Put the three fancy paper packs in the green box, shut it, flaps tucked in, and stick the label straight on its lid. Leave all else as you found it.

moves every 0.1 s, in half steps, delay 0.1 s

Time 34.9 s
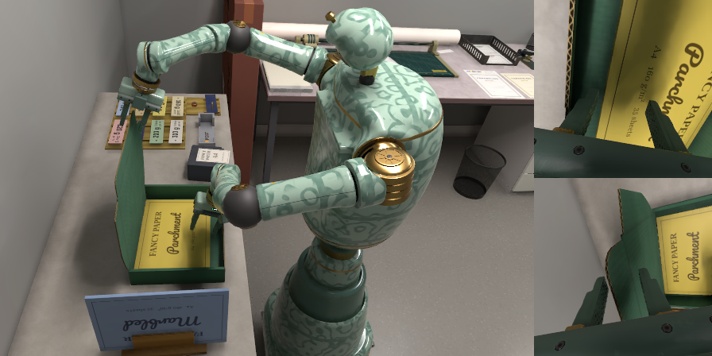C540 R424674504466594496593534511040e491624560 L475746480470595497405470489060e506660419

R506500501498500516468e508492529 L516454500500488498500
R510502503497500526500 L521428495503480496500
R512504504498500534495 L522416485504472497500
R510506503497500540495 L513424463504468497500
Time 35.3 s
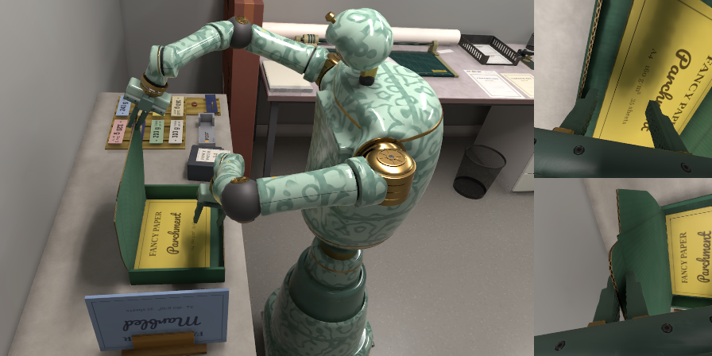C540 R426674504450587494586550510005e493623568 L479732479472596495407472475060e505650416

R506506503497500540500 L504440442505466495494
R504506501495500540500 L495448427505464493500
R502506500497502540500 L491452418505462493500
R502508502497502540500 L489454416507462495500
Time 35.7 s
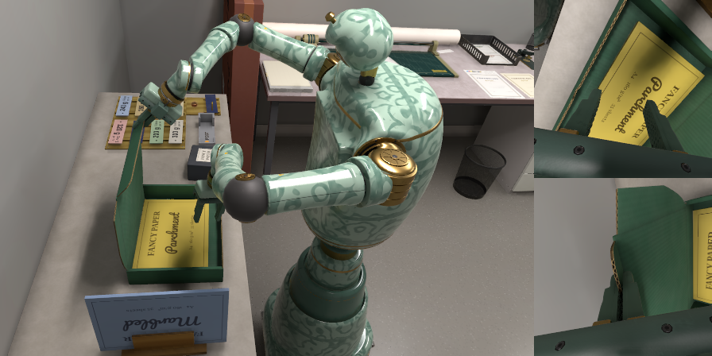C540 R428675504430571492571570508003e494624574 L479722467477597493415476454054e507643407

R500508502497500538500 L489456416507462495495
R500510502497500538500 L491456418505462495500
R498512502497500538500 L489456418505462495500
R498512502497502538500 L489456418505462495500
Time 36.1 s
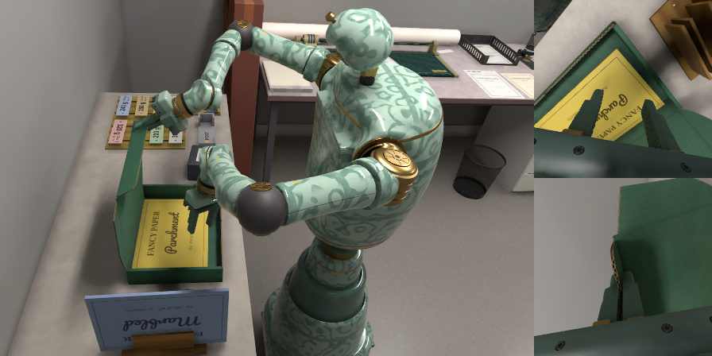C540 R429676504413548490547588506002e494629578 L477712449482598492430482430049e514635392

R498512502497502536500 L489456418505462495495
R498512502497502536500 L488456420505462495500
R497512504497502536500e495544491 L488454420505464495496
R498512502497502536500e496544487 L488456420505464495500
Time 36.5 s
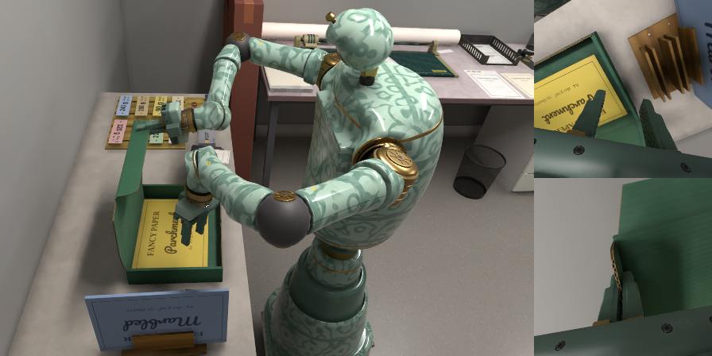C540 R429677504403520488520598502002e493639578 L475703431488599493452488413040e523630381

R498512502498502534500e498546488 L487458418505462495500
R499510504498502530500e498540486 L485466417505462495500
R499508504499502520500e499530490 L481474417507464495500
R497506504500502500500e500506500 L477484416507464495500
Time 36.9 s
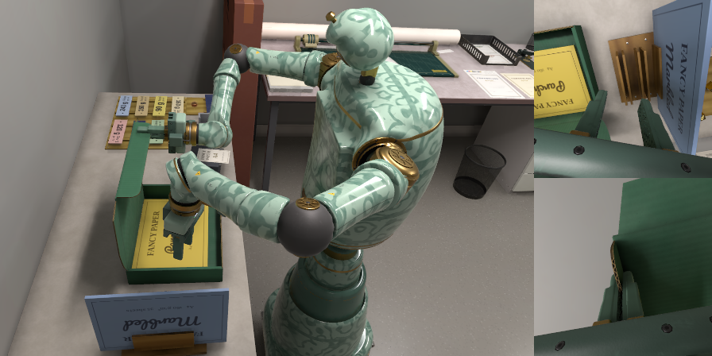C540 R429678504401495488495600499002e493648576 L472695413494600495478494403040e531626373

R497504504503502480500e499480504 L473492414505464495500
R497500504504502468500 L471498414505464495500
R498500502505502462500 L470502417505466495500
R498498502503502460500 L479504441502474498500
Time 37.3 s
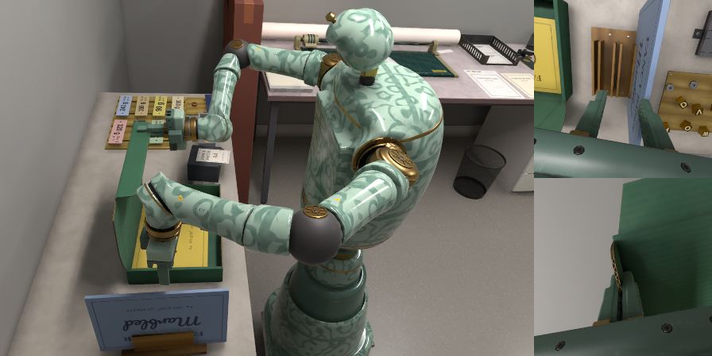C540 R429677504401510488510599501002e493645577 L466693394499600499504499400040e535627370

R498498502503502462500 L488502468500486500500
R500500502502500470500e502462498 L494500487500494500500
R500500502501500480500
R500500502501500490500
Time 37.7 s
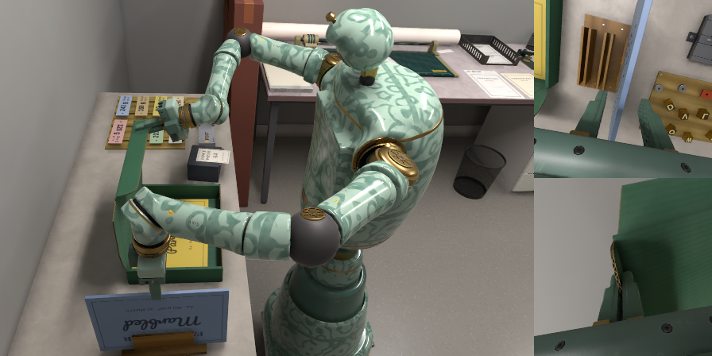C540 R429676504407535489534594504002e493636578 L464693387500600500514500401040e534628371

hold
hold
hold
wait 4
R498502502501500494500 L504514501
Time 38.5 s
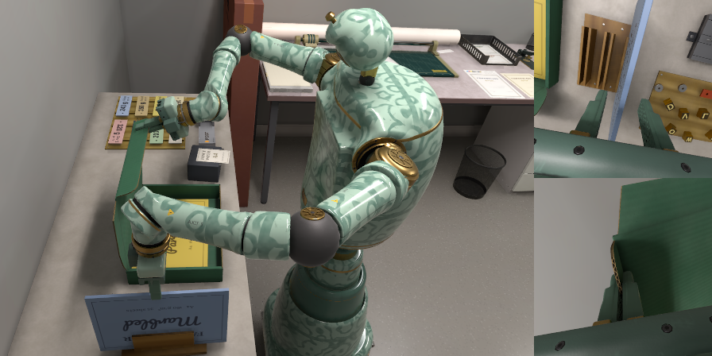C540 R429676504408537489537593505002e494634578 L464693387500600500514500401040e534628371

R498500502500500488500 L506530501
R496498501501500480500 L504540499
R494496503501500474519 L502542500
R494496503502500472500 L500536500
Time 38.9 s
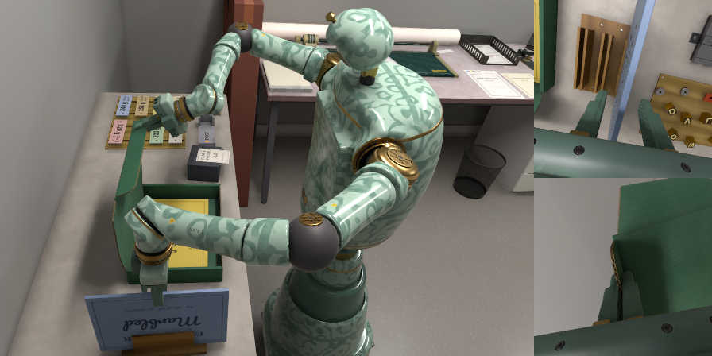C540 R428676504413548490547588506002e494631577 L465700387500600500514500401040e534631370

R496496501501500474526 L500526500
R500494500503500480500 L502512502
R502494498502500486500 L502504500
R502496498501500492500
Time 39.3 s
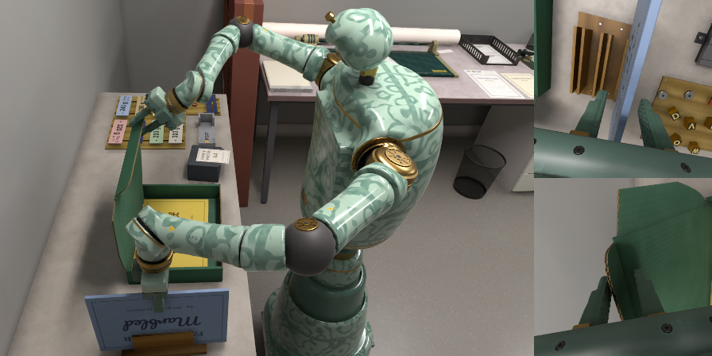C540 R427675505423563491563578507030e494626576 L465705387500600500514500401040e534634370

hold
hold
L502498500500500500460
hold
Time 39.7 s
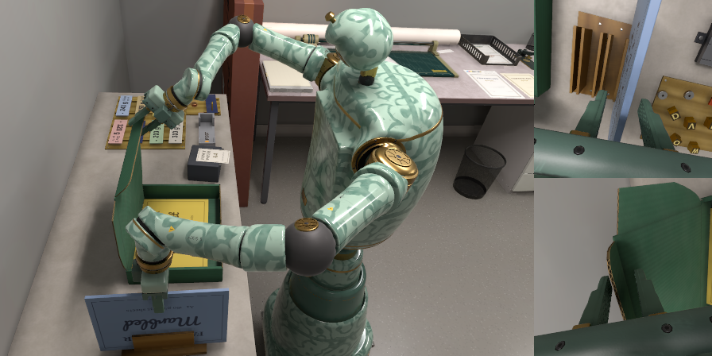C540 R427675504424564492564577507030e494626576 L465705387500600500514500401032e534634370

hold
hold
hold
hold
R499494520500500498500 L506480503
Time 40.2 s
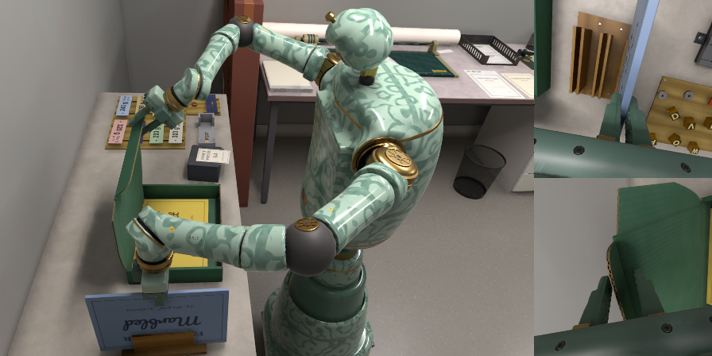C540 R427675504424564492564577507030e494626576 L465705387500600500514500401008e534634370

R498488544501498496506 L514456504e513472494
R497482572499498492500 L523428507500502500500
R496478590500500488500 L532412514500506500500
R497482584498500484500e533490557 L543424530500514502500
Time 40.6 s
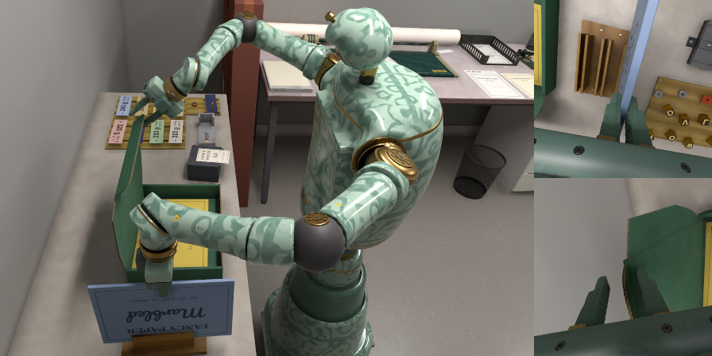C540 R426673516427568491567574508036e497625583 L468695388500600500513500401008e536629369

R497488566497500479500e527486540 L551448545500524500500
R496496544493500475500 L549468559500536498500
R495502526490500470500 L538480567500536502500
R497510510488500468500 L523492574497536506500
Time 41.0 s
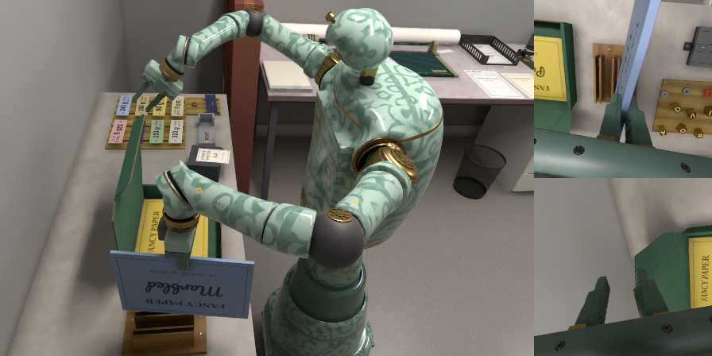C540 R425672529442580488581559505036e503623592 L478685400499600499492499400008e542624366

R498512500486498468500 L508494576497536508500
R498512498486498466500 L500496577497536508500
R498512498486500466500 L498496578497536508500
R498510498486500466500 L498496578495536507500
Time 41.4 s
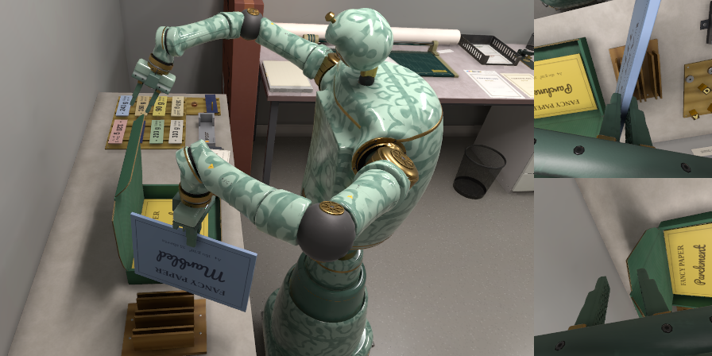C540 R424674529461590480591540501036e500624589 L479684414493600498469496405008e539623369

R498512498486498466500 L498494576495536507500
R498510498486498466500 L496496574495536507500
R500510498486500468500 L494498574497534510500e465488538
R501506496488500472500 L493498572495534509500e465490540
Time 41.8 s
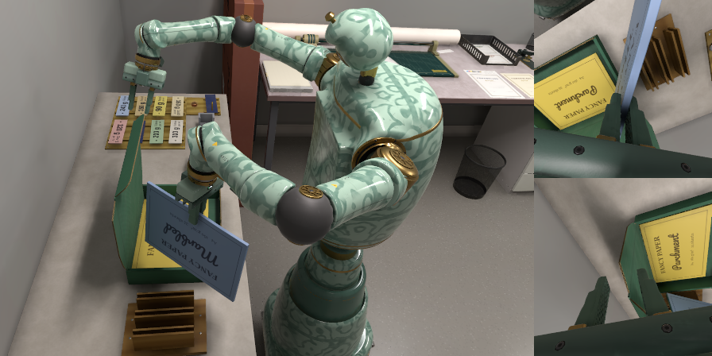C540 R424676528485594471599516499036e496627581 L477684431486599496445489417008e531621375

R500504498491498477500 L491498569492534511500
R500502500496500487500 L487502569492532511500
R500500500499500496500 L485504567491532511500
L484506564488532513500
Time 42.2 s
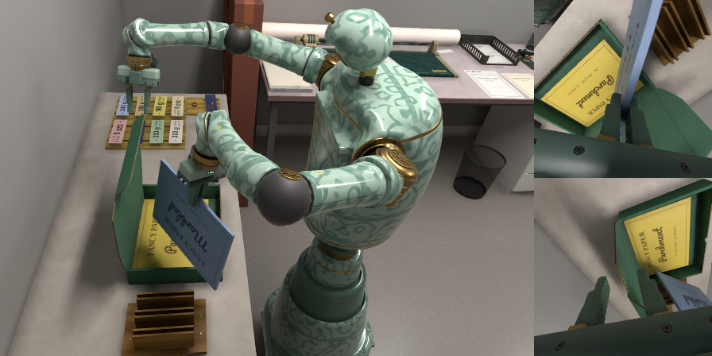C540 R423678528498594466600501499036e492630572 L474685448477597495426479436008e520621387

L480508562488532515500
L476510561488532515500
L474510559488530515500
L474510559488530515500
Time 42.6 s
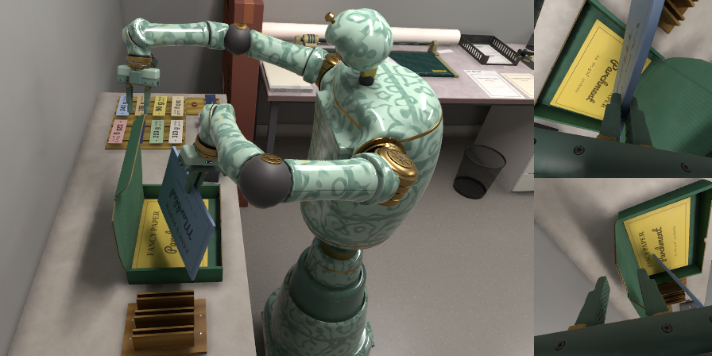C540 R423678528498594466600501499036e492630572 L469688461466594493416466458008e513623399

L474510559488530517500
L474510559488532517500
L475510555488530515500
L480508546490524513500
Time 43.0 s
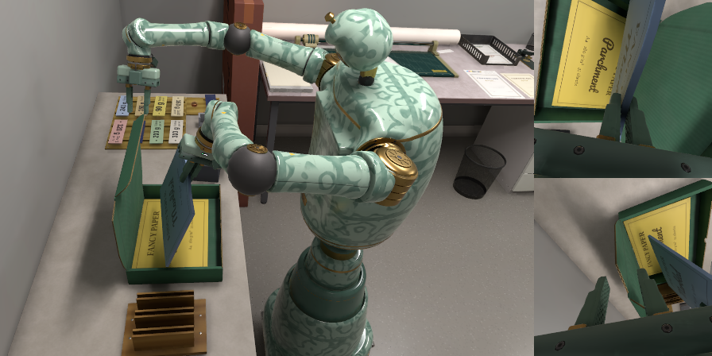C540 R423678528498594466600502499036e492630572 L463691474455589494413455482008e508626410

L486504532492516511500
L494500515495508507500
hold
hold
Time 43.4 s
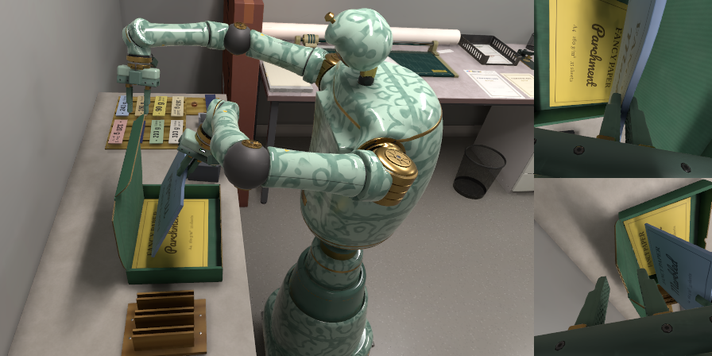C540 R423678528498594466600502499036e492630572 L461692479450587494414450490008e507628414

L500496498
L500498500
L496512499499500506500
L490528499499500510500
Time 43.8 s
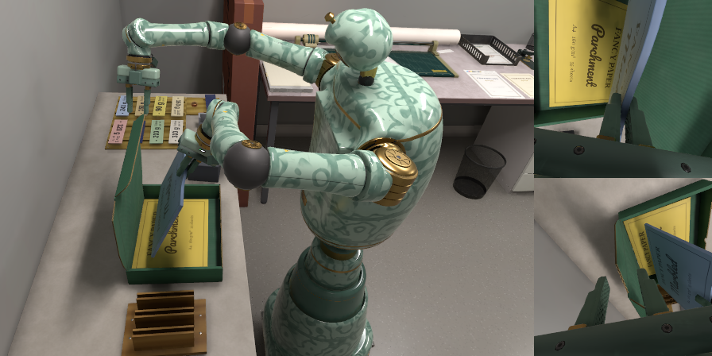C540 R423678528498594466600502499036e492630572 L461692479450586494414450490008e507628414

L480548499498500516500
L476564501497500520500
L484572500497498522500
L500570500497498524500
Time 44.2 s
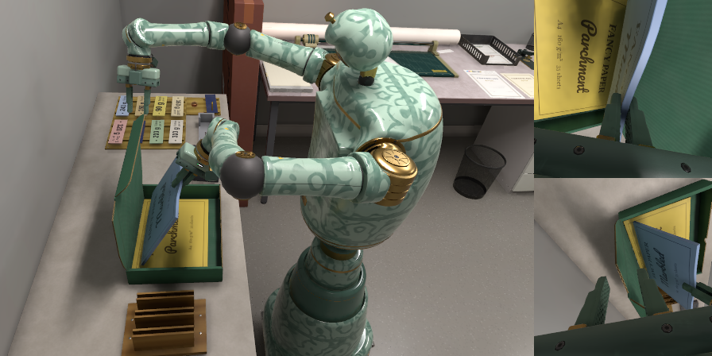C540 R423678528498594466600502499036e492630572 L456707478439579492422439491008e505639416

L526568503497500524500
L550566504497500524500
L552564505497500520500
L542564503498500516500
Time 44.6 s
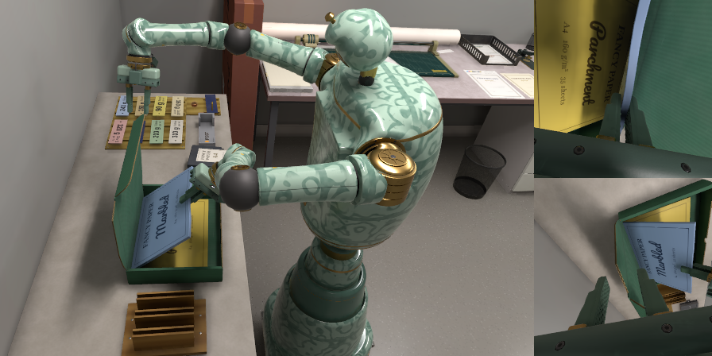C540 R423677528498594466600502499036e492630572 L462719479428568491432427492008e504647419

L534564502498500512500
L530560502498500512500
L524546501499500508500e508540519
L518532502499500504540e506524515
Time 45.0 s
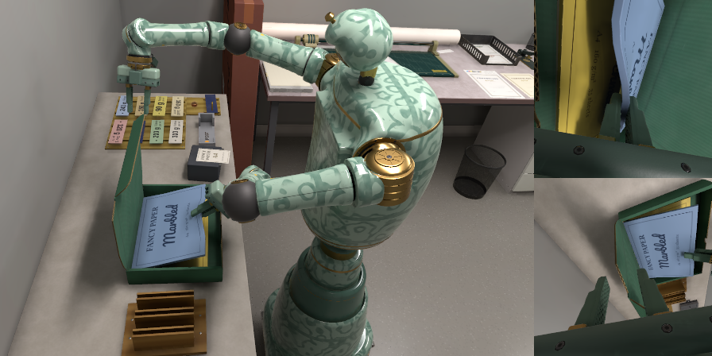C540 R423678528498594466600502499036e492630572 L469733480421560490440420493008e506660424

Re502506502 L510516501500500502540
L506504501500500500540
R502500500 L502500498500500498519
hold
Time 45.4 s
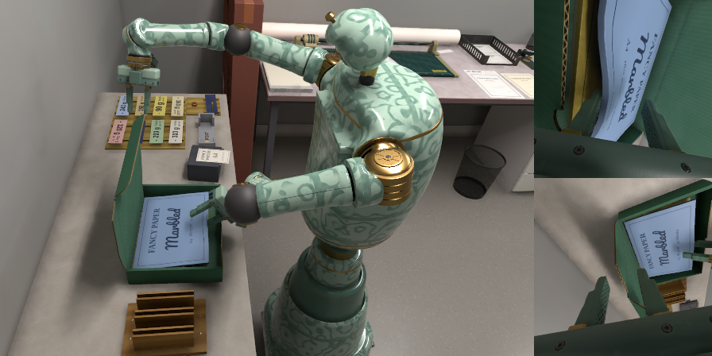C540 R423677528498594466600502499036e492631572 L471736480420559490442419493060e507664425

hold
L502500500498500498500
L498508500501500490500
L494518499503502478500
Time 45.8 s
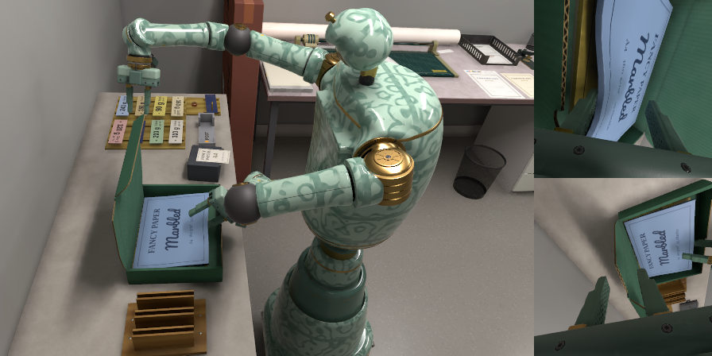C540 R423677528498594466600502499036e492631572 L471736480421560490440420493060e507664425

L494520499504502470500
L502518500504500466500
L510514499505500464500
L512510502505500464500e495476491
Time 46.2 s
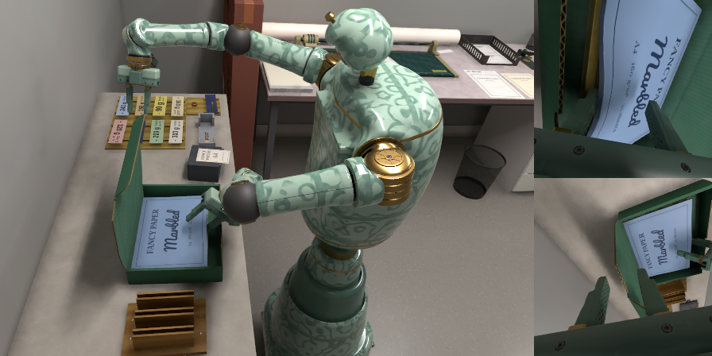C540 R423678528498594466600502499036e492631572 L470741480436576492424435491060e506661423

L514508502503500462500
L514508502503500464500
L510506501504500472500
L508504501503500480500
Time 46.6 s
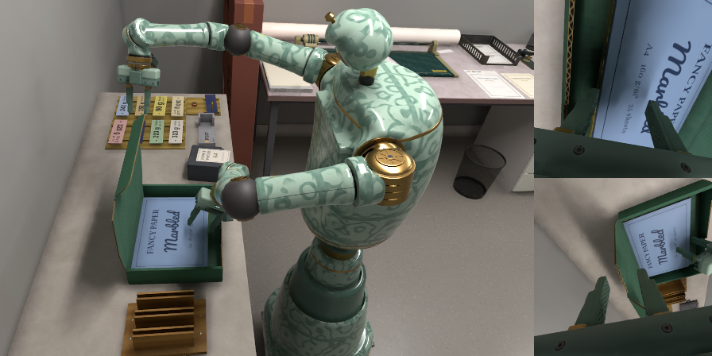C540 R423677528498594466600502499036e492631572 L473743480460591495409460489060e505657421

L504500501502500488500
L502500500
L502500500
hold
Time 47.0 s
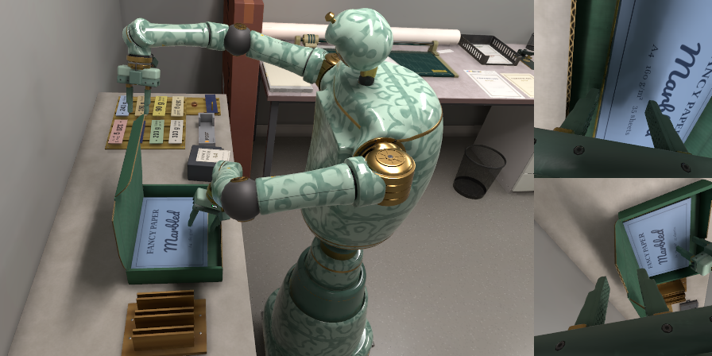C540 R423677528498594466600502499036e492631572 L473744480465594496407465489060e505656421

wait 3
L502500498
hold
hold
L502498500
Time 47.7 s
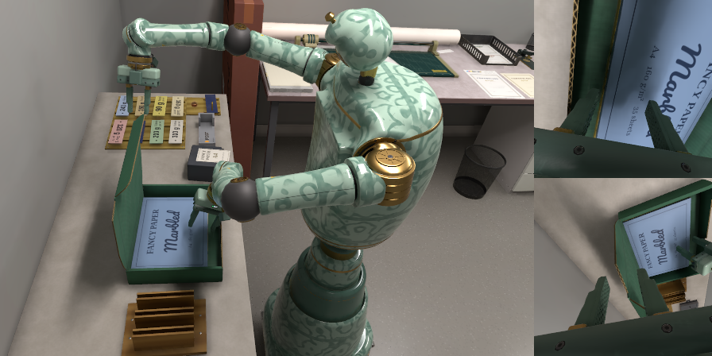C540 R423677528498594466600502499036e492631572 L474744480465593496407465489060e505657421

hold
L506488501
L512470500
L517446496
L519424490502500500500
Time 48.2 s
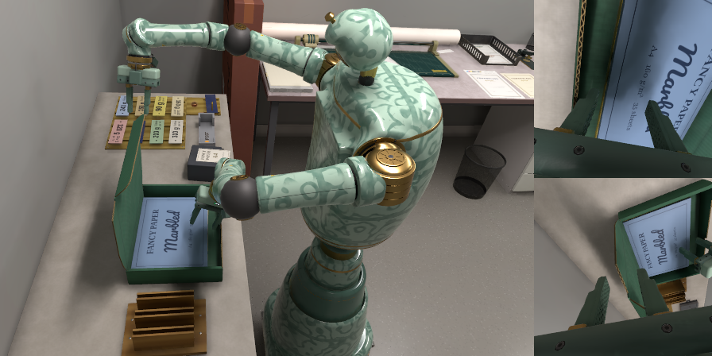C540 R423678528498594466600502499036e492631572 L475739480465593496407464489060e505654420

L509416475504500497496
L488420454509498493500
L472428438511498491500
L465432431511498489500
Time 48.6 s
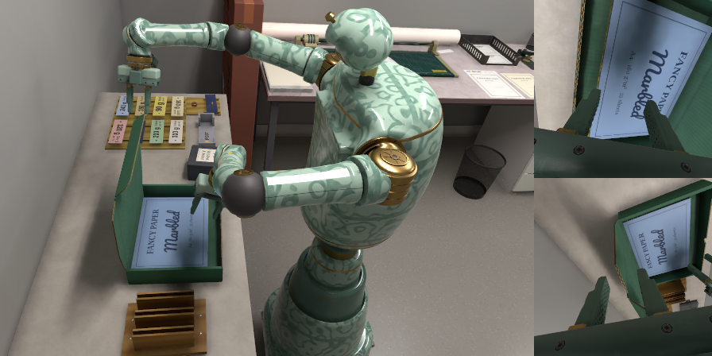C540 R423677528498594466600502499036e492631572 L474721472468595502406468486056e508641406

L463430431513498490494
L462430433513496492500
L465432431513496492500
L463432431511498491500
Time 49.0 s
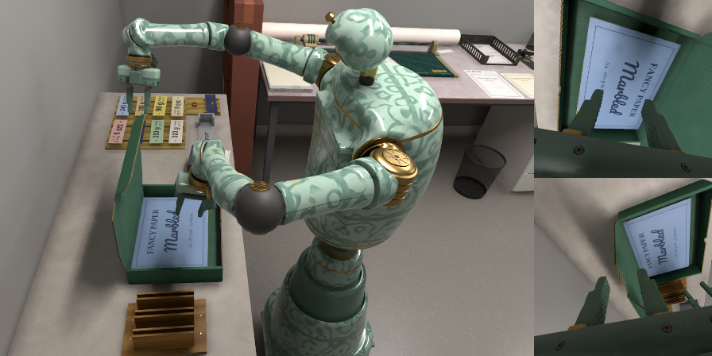C540 R423677528498594466600502499036e492631572 L467708458474596509405476482050e513636393

L463432431511498491493
L463432431511498491500
L463430431513498492493
L463432431513498492500
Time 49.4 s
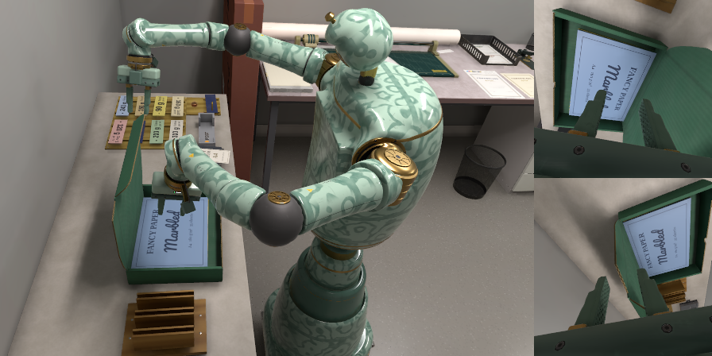C540 R423677528498594466600502499036e492631572 L458691441481596519403485479036e522631382

L458434432511496491500
L454438437511496491500
L440450450511498491500
L422466462511498491500
